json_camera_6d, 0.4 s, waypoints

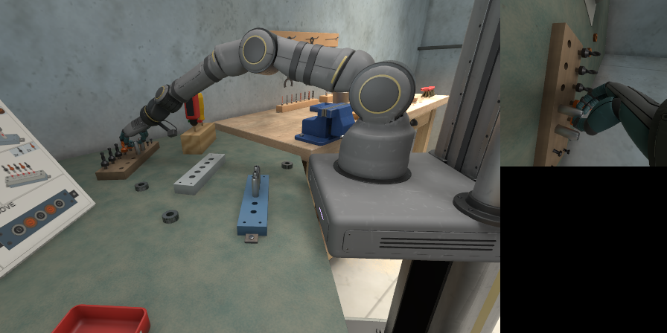R -378 -80 834, -31 42 85, -87 23 -43, 14, tips 13 27 103, 20 54 104, 5 54 104. Base. Camera 1167, -4 -92 -39
{"arm": {"position": [-0.378, -0.080, 0.834], "rotation": [0.376, 0.877, -0.298, -0.872, 0.226, -0.434], "gripper": 0.014, "thumb": [0.013, 0.027, 0.103], "index": [0.020, 0.054, 0.104], "middle": [0.005, 0.054, 0.104]}, "base": [0.000, 0.000, 0.000]}

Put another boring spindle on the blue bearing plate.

{"arm": {"position": [-0.378, -0.075, 0.835], "rotation": [0.376, 0.877, -0.298, -0.872, 0.226, -0.434], "gripper": 0.023, "thumb": [0.013, 0.021, 0.105], "index": [0.020, 0.058, 0.106], "middle": [0.005, 0.056, 0.105]}, "base": [0.000, 0.000, 0.000]}
